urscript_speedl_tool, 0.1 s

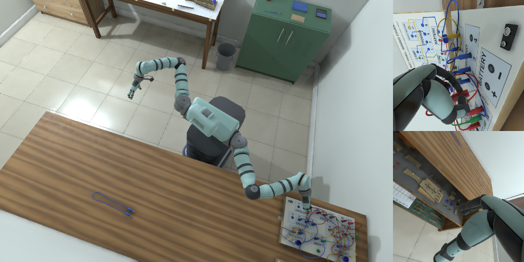R -332 1264 936, -12 99 10, -57 2 -82, 81, tips 13 -10 103, 18 89 104, 3 90 105. L 764 1304 192, 70 67 -25, 30 3 95, 2, tips 15 -27 90, 17 -46 92, 6 -39 52. Base. Camera 1384, 6 89 46, 100 -7 0

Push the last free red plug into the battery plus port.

speedl(in_tool([0.000, 0.000, 0.000, 0.00, 0.00, 0.00]), a=5) # right
rq_move(0) # right
set_thumb([0.000, 0.000, 0.000]) # right
set_index([0.000, 0.000, 0.000]) # right
set_middle([0.000, 0.000, 0.000]) # right
speedl(in_tool([0.035, 0.009, 0.031, 0.11, -0.04, -0.11]), a=5) # left
rq_move(255) # left
set_thumb([0.000, 0.000, 0.000]) # left
set_index([0.000, 0.000, 0.000]) # left
set_middle([0.000, 0.000, 0.000]) # left
set_base([0.000, 0.000, 0.00])
